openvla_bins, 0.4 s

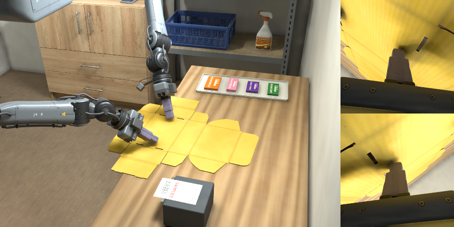R -58 88 1323, 75 48 45, 27 -84 46, 0. L -2 7 1455, 22 97 -7, 29 0 96, 0. Base. Camera 784, -2 -85 -52

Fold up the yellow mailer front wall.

116 127 130 129 118 123 1 110 127 132 132 119 140 3 128 128 128
